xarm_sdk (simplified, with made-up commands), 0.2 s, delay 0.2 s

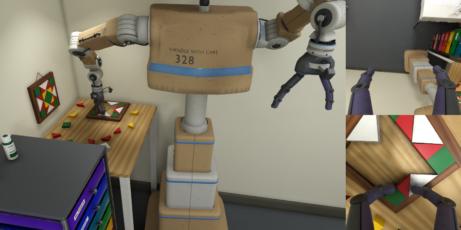R -248 -524 21, 0 0 -100, 80 61 -1, 30, tips 0 -24 130, 0 23 131. L 409 257 480, 0 0 -100, 0 -100 0, 126, tips 0 75 146, 0 -74 147. Base. Camera 1068 -95 840, -85 -1 -53, -2 100 3
right.set_servo_cartesian([-247.9, -524.2, 20.9, -179.7, 0.0, 127.3])
right.set_gripper_position(205)
right.move_thumb(0.0, -24.1, 130.4)
right.move_index(0.0, 23.0, 130.8)
left.set_servo_cartesian([409.0, 257.2, 479.9, -180.0, 0.2, 0.0])
left.set_gripper_position(850)
left.move_thumb(0.0, 74.6, 146.0)
left.move_index(0.0, -74.0, 146.6)
base.move(0.0, 0.0, 0.0)

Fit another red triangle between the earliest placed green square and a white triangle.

right.set_servo_cartesian([-241.9, -528.7, 43.3, -179.7, -0.1, 126.3])
right.set_gripper_position(206)
right.move_thumb(0.0, -23.9, 130.4)
right.move_index(0.0, 23.2, 130.7)
left.set_servo_cartesian([409.0, 257.1, 479.9, -179.9, 0.2, 0.0])
